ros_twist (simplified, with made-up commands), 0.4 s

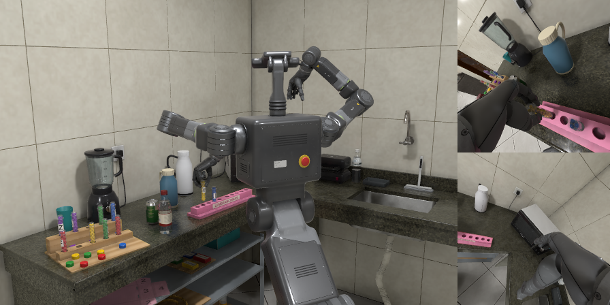R 393 -331 538, 0 0 -100, 100 0 0, 96, tips 15 -12 123, 21 106 124, 4 106 125, -13 107 122, -28 104 102. L 443 140 149, -1 1 -100, -35 -94 -1, 13, tips 15 -31 124, 24 -58 125, 6 -60 125, -11 -43 56, -22 -42 51. Base. Camera -1372 790 681, 90 -39 -19, -40 -92 -1

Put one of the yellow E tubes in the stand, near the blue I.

right_twist: {linear: {x: -0.001, y: 0.002, z: 0.001}, angular: {x: 0.00, y: 0.00, z: 0.00}}
right_gripper: {position: 0.096}
right_thumb: {thumb_x: 0.000, thumb_y: 0.000, thumb_z: 0.000}
right_index: {index_x: 0.000, index_y: 0.000, index_z: 0.000}
right_middle: {middle_x: 0.000, middle_y: 0.000, middle_z: 0.000}
right_ring: {ring_x: 0.000, ring_y: 0.000, ring_z: 0.000}
right_little: {little_x: 0.000, little_y: 0.000, little_z: 0.000}
left_twist: {linear: {x: 0.000, y: -0.001, z: -0.010}, angular: {x: 0.00, y: -0.01, z: 0.01}}
left_gripper: {position: 0.000}
left_thumb: {thumb_x: -0.005, thumb_y: 0.010, thumb_z: 0.001}
left_index: {index_x: 0.000, index_y: -0.003, index_z: 0.001}
left_middle: {middle_x: 0.000, middle_y: 0.000, middle_z: 0.000}
left_ring: {ring_x: 0.000, ring_y: 0.000, ring_z: 0.000}
left_little: {little_x: 0.000, little_y: 0.000, little_z: 0.000}
cmd_vel: {linear: {x: 0.000, y: 0.000}, angular: {z: 0.000}}
